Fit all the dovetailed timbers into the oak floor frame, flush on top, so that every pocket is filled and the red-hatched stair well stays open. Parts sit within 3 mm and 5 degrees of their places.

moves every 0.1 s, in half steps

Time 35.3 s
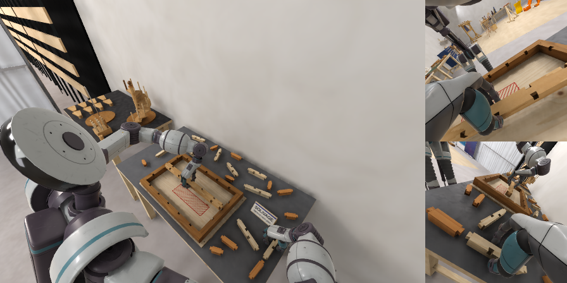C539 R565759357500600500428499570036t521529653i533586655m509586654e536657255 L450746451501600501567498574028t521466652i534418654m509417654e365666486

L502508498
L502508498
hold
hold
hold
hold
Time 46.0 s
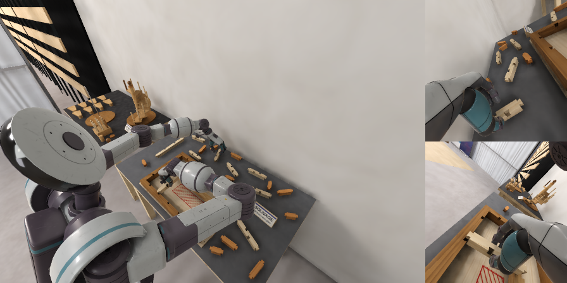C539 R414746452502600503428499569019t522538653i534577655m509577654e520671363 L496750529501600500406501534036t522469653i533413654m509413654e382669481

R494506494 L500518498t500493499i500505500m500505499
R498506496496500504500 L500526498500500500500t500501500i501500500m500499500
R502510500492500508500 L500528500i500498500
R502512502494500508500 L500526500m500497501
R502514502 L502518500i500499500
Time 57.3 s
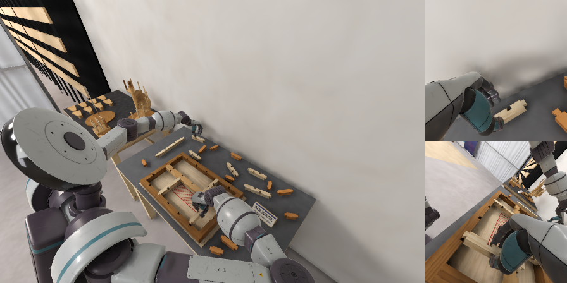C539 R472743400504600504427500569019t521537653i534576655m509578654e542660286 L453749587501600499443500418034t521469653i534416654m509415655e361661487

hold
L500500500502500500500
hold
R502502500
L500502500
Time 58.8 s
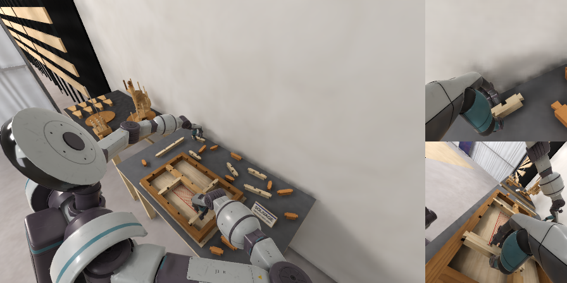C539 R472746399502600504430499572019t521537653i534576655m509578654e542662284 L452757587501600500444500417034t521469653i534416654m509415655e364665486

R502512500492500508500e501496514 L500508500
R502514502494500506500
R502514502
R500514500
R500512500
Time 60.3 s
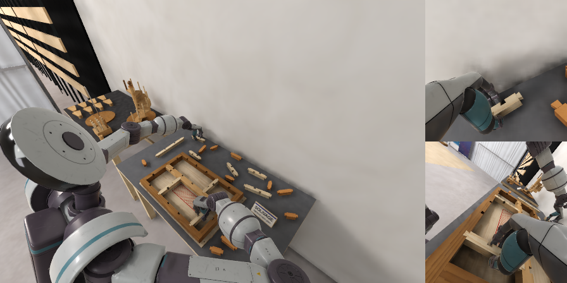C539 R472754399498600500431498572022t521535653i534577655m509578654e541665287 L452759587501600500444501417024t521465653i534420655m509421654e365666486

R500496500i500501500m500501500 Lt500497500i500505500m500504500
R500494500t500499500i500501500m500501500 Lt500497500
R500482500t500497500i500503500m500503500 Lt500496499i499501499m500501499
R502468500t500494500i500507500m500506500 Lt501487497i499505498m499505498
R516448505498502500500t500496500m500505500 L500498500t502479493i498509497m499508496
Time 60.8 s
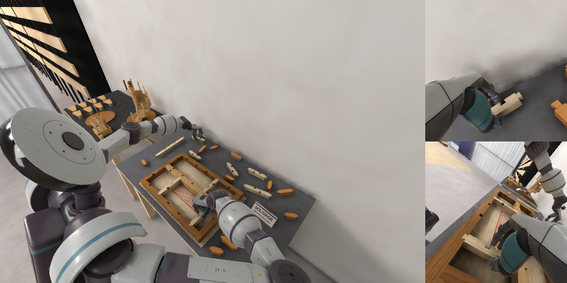C539 R472750399498600500431498572029t521532653i534581655m509582654e542663286 L452759587501600500444501417020t521463653i534422654m509423654e365666486

R536436510498504500500t500499500e507462488 L500494500t502481494
R563452519500508500500e505466484 L500482500t502481494i498511497m500510496
R587476525500514500500i499500500e501480484 L498468500
R599492529500516500500e501490488 L500440500
R601498529500514500500e500496494 L502420492500504500500
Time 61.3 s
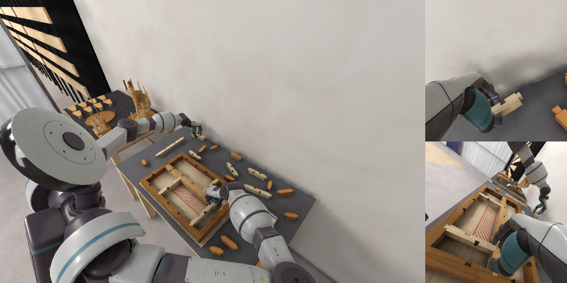C539 R490739405498600500438499578033t521531653i534585655m509585654e542657282 L452751587501600501444501417019t521462652i533423654m509423654e361661487

R599502529500514500500e500498498 L504420468500514500500
R599500529500516498500 L505438440500524500500t502483495i499510497m499509497
R599500529500516498500 L506466422498532502500
R599502527500514498500 L508488416498536502500i499509497e446484501
R601502529500514498500 L512498417498536502500t501484495
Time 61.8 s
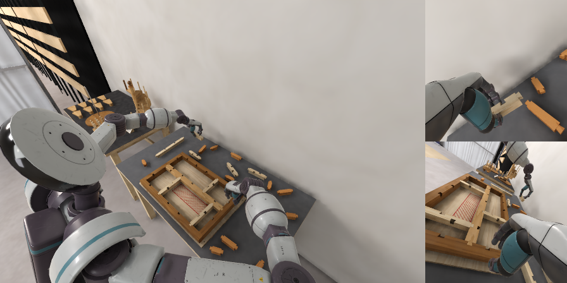C539 R520739413497600500450498587033t521531653i533585655m509585654e542657283 L454737569500600502425501434019t521462653i534423654m509423654e345652489

R601500531500516498500e503496520 L510500416498536500500
R599502529500516498500e503498524 L508504414498536500500t501484496m499508497
R599500529500514496500e503502526 L509502412500536502500
R599500529500514498500e501506528 L511500412500536502500
R599500529500514498500e500504534 L510502414498536500500
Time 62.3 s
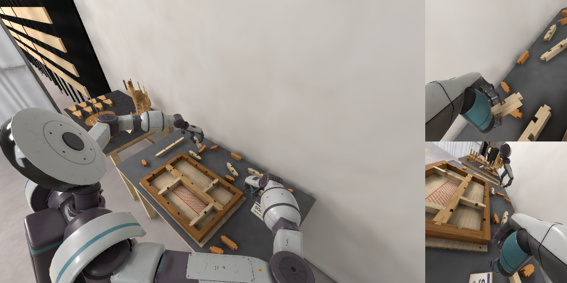C539 R547739421498600500462499593033t521531653i533585655m509585654e543658290 L457737546499600504407501463019t521462653i534423654m508423654e335651489

R601500529500516498500e500502536 L510502416498538500500
R601502529500516498500e500506540 L510504414498538500500t502485496i499507498
R599502529500514496500e500508546 L508504414498536500500m500507497
R599500531500514496500e497506552 L508502414500536502500
R599500531500516496500e497506556 L511502412500536502500
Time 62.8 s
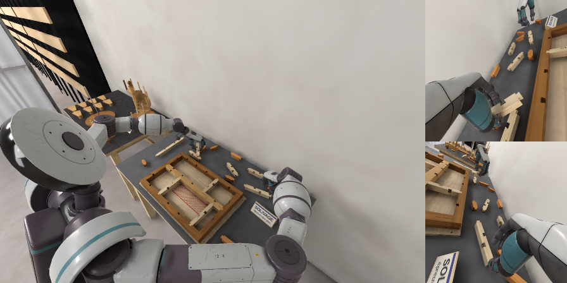C539 R574739429498600501476499597033t521531653i533585655m509585654e543660302 L459737523500600506400500496019t521462653i534423654m509423654e330652488

R601502529500516496500e495508562 L511502412498536500500
R599506529500516498500e490512572 L510504414498536500500
R597510531500514498500e484514581 L510500416500536500500
R585532526500512496500 L510502414500536500500
R567552522498510496500 L508504414500536500500
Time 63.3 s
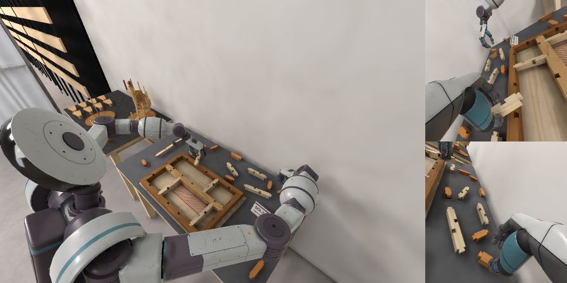C539 R599744436498600501488499599033t521531653i533585655m509585654e539665323 L462737500502600507404500529019t521462653i534423654m509423654e329654488

R537550512 L510502414498536500500
R512538505 L510502414498538500500e516506501
R502522500500502496500 L509502412500538500500e522502503
L510500414500536500500
L508510418500534500500
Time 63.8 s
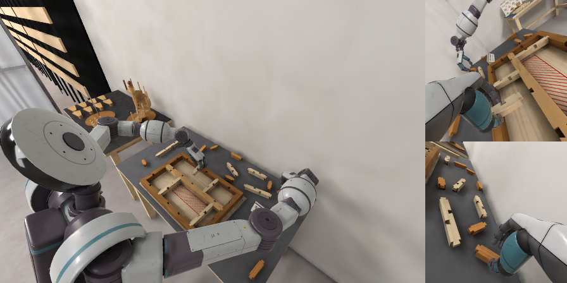C539 R603751437499600501490499600033t521531653i533585655m509585654e535670332 L464738479505600507418500557019t521462653i534423654m509423654e333656488

L510514426500532500500t501486496
L507522446498522500500
L504522470498512500500
L501514490
hold
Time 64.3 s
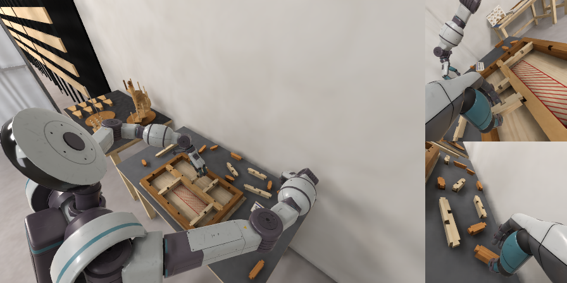C539 R603751437500600501490499600033t521531653i533585655m509585654e536669332 L465742467506600506429501570019t521463653i534423654m509423654e337660488

L500500500
hold
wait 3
R500508498 L500504498
R502518496 L500508498500498500500
R502526496 L500512498
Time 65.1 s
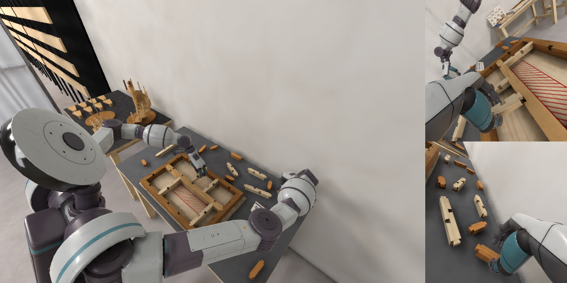C539 R603752436500600501490499600033t521531653i533585655m509585654e535671332 L465743467506600506429501570019t521463653i534423654m509423654e337660488

R502528498 L500514500
R500526498 L496510498
R500520500 L494504496500500502500e500492500
R500512500 L498504498496500506500
L504510502489500511500
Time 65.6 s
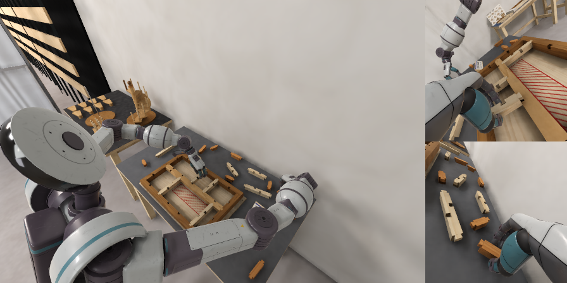C539 R603758436500600501490499600033t521531653i533585655m509585654e533673335 L465745466505600504428500570019t521463653i534423654m509423654e338660488

R500508498 L504518504
L502516502496500504500
L500514500
L498514500
R500500500 L498514500
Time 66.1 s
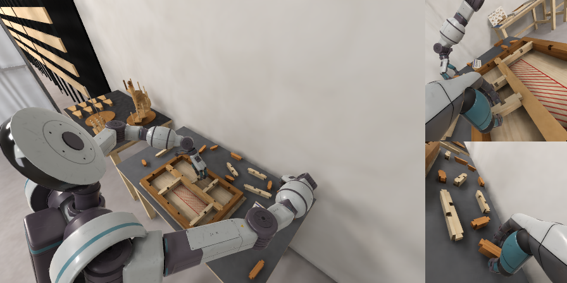C539 R603759436500600501490499600033t521531653i533585655m509585654e533674335 L465749467500600500428500570019t521463653i534423654m509423654e341663487

L500514500
L500510500
hold
hold
hold
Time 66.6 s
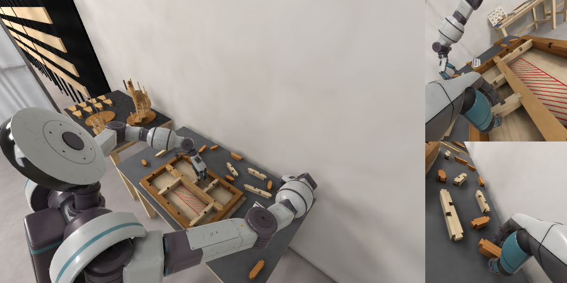C539 R603759436500600501490499600033t521531653i533585655m509585654e533674336 L465751467500600500428500570019t521463653i534423654m509423654e342664487

L500500500
Rt500504500i500495500m500497500 L500504500t500492498i500503499m500504499
Rt500505500i500494500m500495500 L500506500t499500500i500501500m500501500
Rt500505500i500494500m500495500 L500504500t500501500i500499500m500499500
Rt500504500i500494500m500495500 L500500500
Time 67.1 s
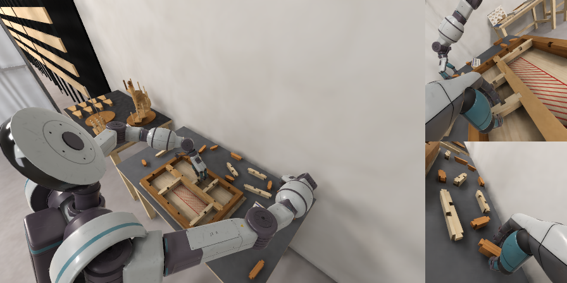C539 R603759436500600501490499600024t521535653i533579655m509580654e533674336 L465752467500600500428500570022t521464653i534422655m509422654e342665487

Rt500504500m500495500 L500498500t500500499i500499500m500499500
Rt501504499i500497499m500499499 L500496500t500501500i500499500m500499500
Rt502513496i499494497m500496497 L500488500t500505500i500494500m500494500
Rt502519494i499491497m500494497 L500476500
R500498500t502516495i499492497 L498458506500496500500t501503500e490474505
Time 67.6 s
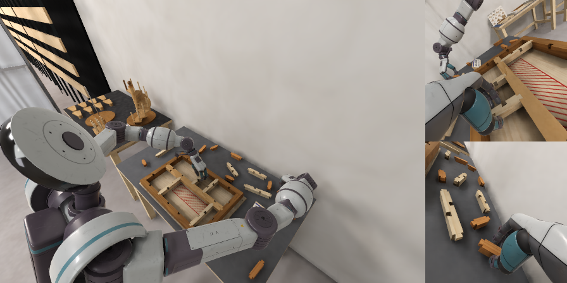C539 R603759436500600501490499600019t521538653i534577655m509578654e533674336 L465749467500600500428500570031t521468653i534417655m509417654e341664487

R500496500t502517495i499490497m499492497 L495442518500488500500e480462507
R500488500m499492497 L492444532500480500500
R500474500 L490466544500470500500
R498452500e515470479 L487486549500466500500
R498428500e522454469 L485498553500464500500
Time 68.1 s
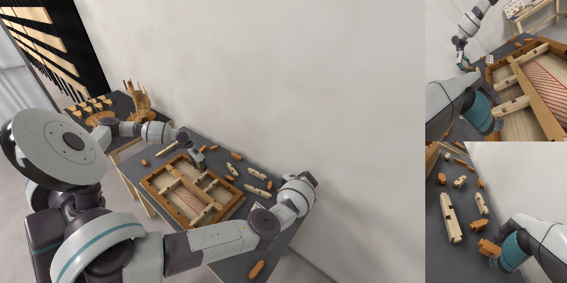C539 R603753436500600500490500600019t521538653i534577655m509578654e535671332 L463739476500600500415500553033t521469653i534416655m509416654e334656488

R484416503500504500500 L485498553500464498500
R452430505500510500500 L485502549500466498500
R425450508500514500500 L487500549500466500500
R409472509500516498500e520454429 L487498551500466500500
R399490511502518498500e517454447 L485500553502464500500
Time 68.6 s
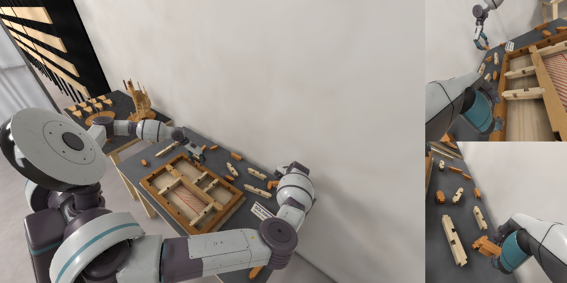C539 R589737438502600500500500600019t521538653i534577655m509578654e542658315 L459738490500600499402500522033t522469653i534416655m509416654e326654487

R395498513502520500500 L485500553502464500500
R395500513500520500500 L487500553502464498500e480488497
R395500513500520498500 L487500553502464498500e486484499
R397498513500520498500 L487500553502464500500
R397500513500518500500t502516495i498490497 L485500551500464500500
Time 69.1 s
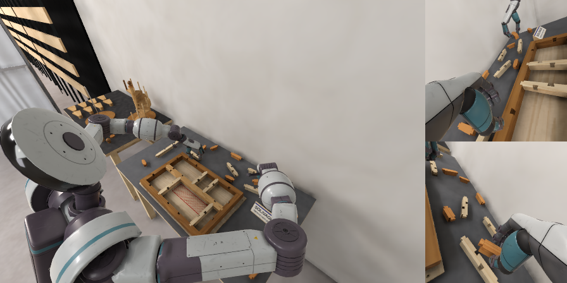C539 R561737442504600500519499598019t521538653i534577655m509578654e544647309 L455739505500600500401500488033t522469653i534416655m509416654e322651487

R397498515500518500500 L487498553500464498500
R397498515498520498500e497500520 L487500555502464500500
R397498515498520498500e497504528 L485500553502464500500
R397498515498520498500e494510534 L485500553502466500500
R395502515498520498500e492518544 L485504551502466500500
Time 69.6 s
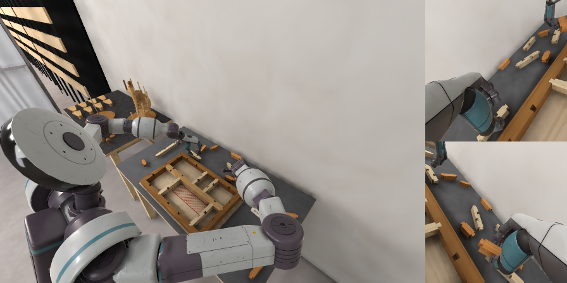C539 R532737445505600498536500593019t521538653i534577655m509578654e543648314 L452739519501600499410500456033t522469653i534416655m509416654e320651486

R399498515498518498500e489514550 L489504554502464500500
R397502513498518498500e487514557 L487522549502466500500
R397500515498520498500e485514565 L490542544502470500500
R397500515498520498500e480516573 L490554532502478500500
R397500515498518496500e476516579 L495550514
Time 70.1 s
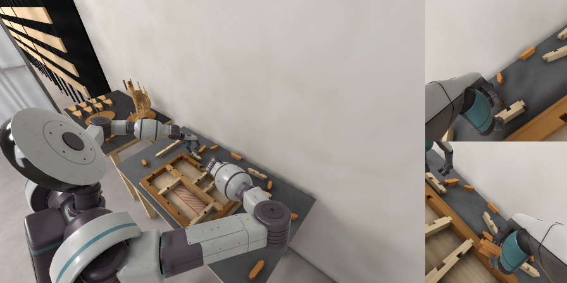C539 R507737449507600496552500586019t521538653i534577655m509578654e539652330 L449744531501600499426500433033t522469653i534416655m509416654e323655486

R397500515496518496500e470514585 L500530504502498500500
R397502513496520498500e463518588 L500516498
R399504513496520498500e459520588
R403516513496518498500e455526586
R421524512498514498500e458528570
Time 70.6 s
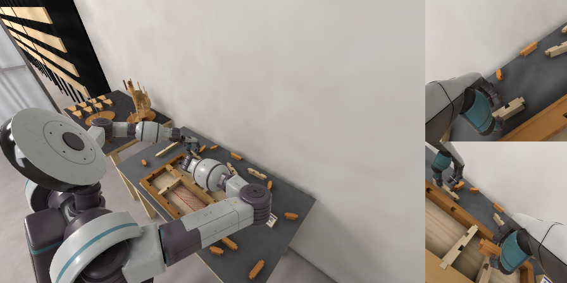C539 R477739453508599493567500574019t521538653i534577655m509578654e529658352 L449750532501600500428501431033t522469653i534416655m509416654e324657486

R454528508498508498500e472524543
R480524501
hold
hold
hold
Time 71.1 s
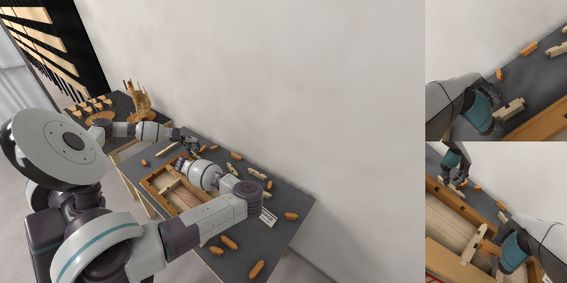C539 R471743453509599492570500571019t521538653i534577655m509578654e525661358 L449750532501600500427501431033t522469653i534416655m509416654e324657486

hold
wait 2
R500500500
hold
hold
R500506500502502500500 L500508500
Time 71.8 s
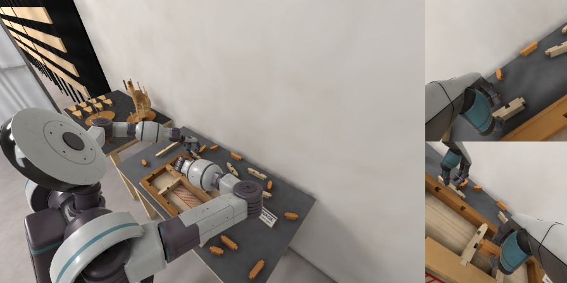C539 R471743454509599492570500571019t521538653i534577655m509578654e525661358 L449750532501600500427501431033t522469653i534416655m509416654e324657486

R500510500 L502518500
R500516500 L502526498500500502500
R500516502 L500526500
R498512504 L500526500
R496504504502500502500 L500520498
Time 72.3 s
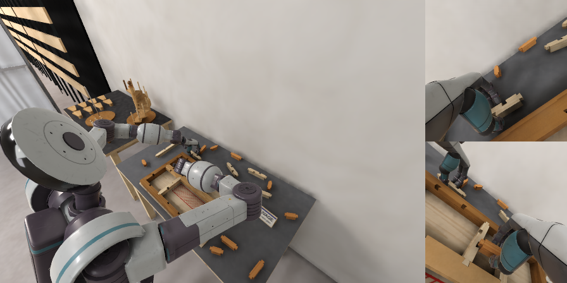C539 R471747454508599492571499571019t521538653i534577655m509578654e525664358 L449757532500600500428500431033t522469653i534416655m509416654e326659486

R498504500509500511500 L500512498
R504508494517500517500e522516453 L500508500
R504512494513500513500
R504514496
R502516500
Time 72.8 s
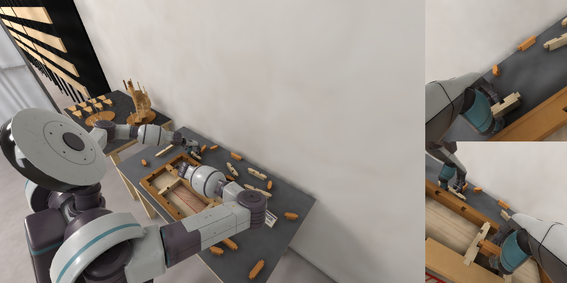C539 R471749453500600501571499571019t521538653i534577655m509578654e528667351 L449758531500600500427500431033t522469653i534416655m509416654e326660486

R500516500
R500516500
R500514500 L500500498
R500510498
hold
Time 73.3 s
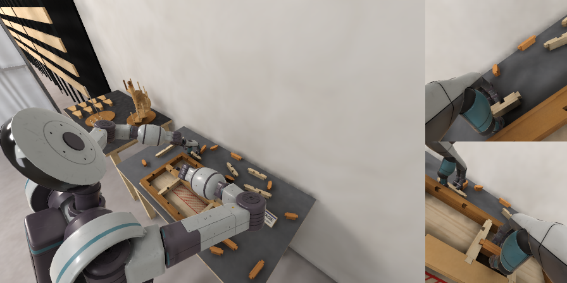C539 R471753454500600501571499571019t521538653i534577655m509578654e527670351 L449759532500600500427500431033t522469653i534416655m509416654e326660486

hold
R500506500t501513497i499492498m500495499 Lt500499500i500502500m500502500
R500510500t500504499i500497499m500498499 L502500502t500495500i500505500m500505500
Rt500499500i500501500m500500499 Lt500492500
R502500502m500501500 L504500502t500496500i500505500m500505500
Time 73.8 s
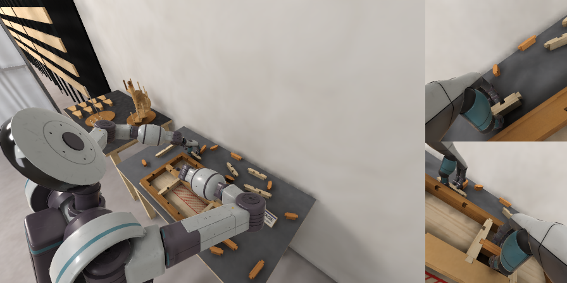C539 R471754454500600501571499571021t521537653i534578655m509579654e527671351 L449759532500600500427500431023t522464653i534420655m509420654e326660486

R502498502i500501500m500501500 L502500502t500497500i500505500m500505500
R500494502t500499500i500501500m500501500e502490502 Lt500497499i499502499m500501499
R500482500t500497500i500503500m500503500e504484502 Lt501487496i499504498m500504497
R502466498t500495500i500506500m500505500e508480496 Lt502479493i498508497m499508496
R514448493500498500500e517468485 L500498500t502479493i499510497m499509496
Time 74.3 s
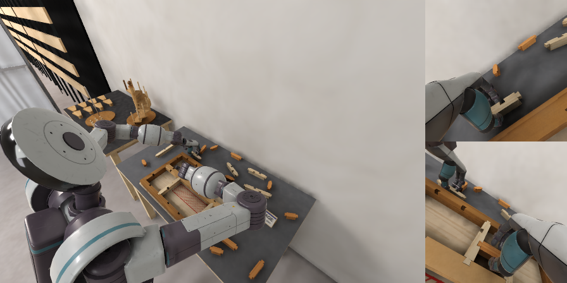C539 R471749453500600501571499571030t521532653i534583655m509583654e528668351 L449759532500600500427500431019t522461652i533422654m509422654e326661486

R533434486500496500500i500503500e526454467 L500492500i499511497m499510496
R561448473500492500500m500501501e537456438 L500482500t502480494
R586474460500490500500e543466414 L502466498
R597494453498488502500e541474402 L502440498e488470503
R600496455500488502500e535476400 L506414494500502500500e484460503
